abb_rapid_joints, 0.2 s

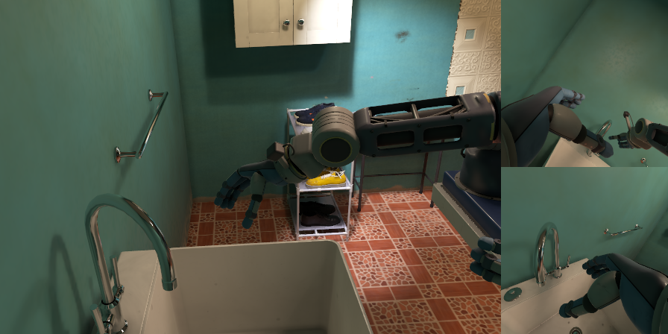R joints -74 65 -80 90 54 30 67, 811 113 1183, 53 32 -78, 52 -86 0, 70, tips 12 -2 105, 18 81 105, 3 80 105, -11 81 103. L joints 77 23 7 136 97 94 -75, 503 362 1285, 63 -78 6, -76 -63 -17, 81, tips 13 10 103, 18 -89 104, 3 -89 105, -11 -90 102. Torso joints 673. Camera 794 755 1585, -2 -89 -45, -100 4 -4
T_ROB_R: MoveAbsJ [-73.7,65.2,-79.9,90.0,53.8,30.2,67.1], vmax, fine, tool0;
T_ROB_R: g_MoveTo 70.2;
T_ROB_R: Set_thumb [12.3,-2.2,104.5];
T_ROB_R: Set_index [18.2,80.7,104.9];
T_ROB_R: Set_middle [3.2,80.4,105.1];
T_ROB_R: Set_ring [-10.9,81.0,102.6];
T_ROB_L: MoveAbsJ [77.5,23.4,7.5,136.0,96.7,93.5,-75.2], vmax, fine, tool0;
T_ROB_L: g_MoveTo 80.6;
T_ROB_L: Set_thumb [12.6,10.3,103.3];
T_ROB_L: Set_index [17.8,-89.0,104.3];
T_ROB_L: Set_middle [3.3,-89.5,105.3];
T_ROB_L: Set_ring [-10.6,-90.1,102.1];
Set_torso [673.3];

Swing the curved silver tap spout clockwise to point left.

T_ROB_R: MoveAbsJ [-73.9,65.1,-80.2,90.2,53.4,30.7,67.2], vmax, fine, tool0;
T_ROB_R: Set_thumb [12.9,-2.4,104.0];
T_ROB_R: Set_index [18.1,80.9,104.9];
T_ROB_R: Set_middle [3.3,80.6,105.1];
T_ROB_R: Set_ring [-10.8,81.2,102.6];
